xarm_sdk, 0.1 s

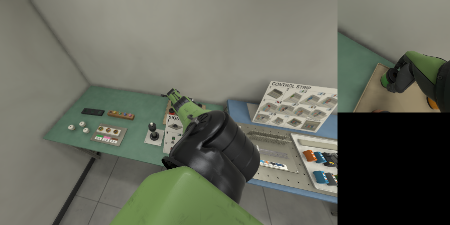R 475 -618 48, -1 0 -100, 35 -94 0, 27, tips 15 18 124, 15 75 125, 6 44 66, -10 41 58. Base. Head -52 54. Camera 95 -58 814, 36 -46 -81, -79 -61 0
arm.set_servo_cartesian([475.1, -618.4, 48.3, -179.8, 0.3, 20.6])
arm.set_gripper_position(237)
arm.move_thumb(15.3, 17.6, 123.9)
arm.move_index(15.4, 74.9, 125.3)
arm.move_middle(6.1, 43.8, 66.2)
arm.move_ring(-9.9, 41.1, 58.4)
base.move(0.0, 0.0, 0.0)
head.move(-52.1, 54.0)

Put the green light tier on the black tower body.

arm.set_servo_cartesian([479.6, -614.2, 73.5, -179.6, 3.4, 20.1])
arm.set_gripper_position(108)
arm.move_thumb(16.2, 32.3, 121.1)
arm.move_index(17.1, 59.0, 122.3)
arm.move_middle(6.1, 43.8, 64.0)
arm.move_ring(-9.9, 41.3, 57.3)
head.move(-51.9, 54.0)
